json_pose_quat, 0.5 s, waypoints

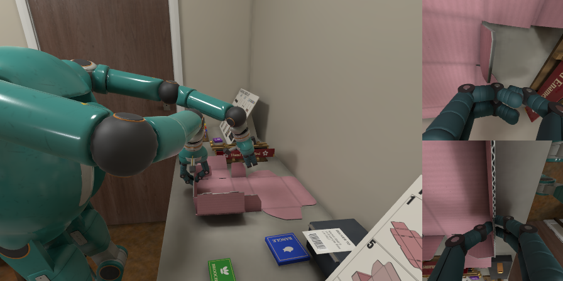R 424 20 52, 0 31 -95, -100 0 0, 0, tips 0 -6 143, 12 7 146, -12 7 146. L 652 119 33, 32 18 -93, -5 98 17, 0, tips 0 31 129, 12 22 97, -12 22 97. Base. Camera 430 -647 425, 8 94 -33, 100 -9 -2
{"right": {"position": [0.424, 0.020, 0.052], "rotation": [0.111, -0.699, 0.698, 0.109], "gripper": 0.000, "thumb": [0.000, -0.006, 0.143], "index": [0.012, 0.007, 0.146], "middle": [-0.012, 0.007, 0.146]}, "left": {"position": [0.652, 0.119, 0.033], "rotation": [0.165, -0.012, 0.982, 0.089], "gripper": 0.000, "thumb": [0.000, 0.031, 0.129], "index": [0.012, 0.022, 0.097], "middle": [-0.012, 0.022, 0.097]}, "base": [0.000, 0.000, 0.000]}

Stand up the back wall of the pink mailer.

{"right": {"position": [0.424, 0.019, 0.045], "rotation": [0.109, -0.698, 0.699, 0.111], "thumb": [0.000, 0.019, 0.127], "index": [0.012, -0.015, 0.134], "middle": [-0.012, -0.016, 0.134]}, "left": {"position": [0.637, 0.118, 0.019], "rotation": [0.171, -0.013, 0.981, 0.089], "thumb": [0.000, 0.032, 0.130], "index": [0.012, 0.022, 0.098]}}
